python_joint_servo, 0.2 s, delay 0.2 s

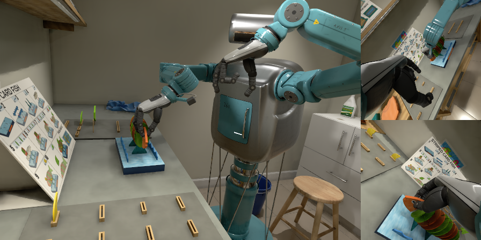R joints 100 -4 -89 74 44 -92 88, 605 54 139, 12 -6 -99, 97 -21 13, 4, tips 15 37 125, 24 56 125, 6 56 126. L joints -28 110 69 115 113 -71 6, 451 266 316, 0 -1 -100, -77 64 0, 44, tips 15 -6 121, 15 -87 122, 6 -44 74. Torso joints 225. Base. Camera 903 713 399, -53 -80 -28, -85 52 9
right.servo_j([1.747, -0.065, -1.547, 1.294, 0.763, -1.613, 1.538])
right.gripper.move(0.004)
right.move_thumb(0.015, 0.037, 0.125)
right.move_index(0.024, 0.056, 0.125)
right.move_middle(0.006, 0.056, 0.126)
left.servo_j([-0.483, 1.914, 1.207, 2.008, 1.973, -1.232, 0.107])
left.gripper.move(0.044)
left.move_thumb(0.015, -0.006, 0.121)
left.move_index(0.015, -0.087, 0.122)
left.move_middle(0.006, -0.044, 0.074)
torso.move(0.225)
base.move(0.000, 0.000, 0.000)

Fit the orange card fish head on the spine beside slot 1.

right.servo_j([1.742, -0.065, -1.551, 1.294, 0.758, -1.611, 1.540])
right.gripper.move(0.001)
right.move_thumb(0.015, 0.037, 0.124)
right.move_index(0.024, 0.054, 0.125)
right.move_middle(0.006, 0.055, 0.125)
left.move_thumb(0.015, -0.007, 0.121)
left.move_middle(0.006, -0.044, 0.073)
